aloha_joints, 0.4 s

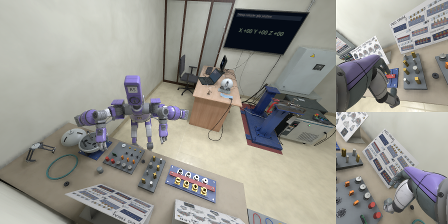R joints 141 53 -66 110 79 -100 53, 530 -198 242, 0 0 -100, 100 0 0, 54, tips 15 13 124, 24 81 125, 6 81 125, -10 40 66. L joints 142 53 -67 110 80 -99 53, 528 201 243, 0 0 -100, -100 0 0, 29, tips 16 -17 107, 16 -77 107, 6 -43 74, -10 -41 66. Torso joints 256. Base. Camera 1109 124 1000, -76 15 -63, 15 99 6
[2.474, 0.932, -1.168, 1.921, 1.388, -1.729, 0.925, 0.30, 0.016, -0.017, 0.107, 0.016, -0.077, 0.107, 0.006, -0.043, 0.074, -0.010, -0.041, 0.066, 2.456, 0.920, -1.150, 1.916, 1.378, -1.739, 0.929, 0.56, 0.015, 0.013, 0.124, 0.024, 0.081, 0.125, 0.006, 0.081, 0.125, -0.010, 0.040, 0.066, 0.256, 0.000, 0.000, 0.000]

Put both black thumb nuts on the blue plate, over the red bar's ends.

[2.474, 0.933, -1.168, 1.921, 1.388, -1.729, 0.924, 0.30, 0.016, -0.017, 0.107, 0.016, -0.077, 0.107, 0.006, -0.043, 0.074, -0.010, -0.041, 0.066, 2.456, 0.919, -1.150, 1.916, 1.378, -1.739, 0.930, 0.56, 0.015, 0.012, 0.124, 0.024, 0.081, 0.125, 0.006, 0.082, 0.125, -0.010, 0.041, 0.065, 0.256, 0.015, -0.060, 0.026]
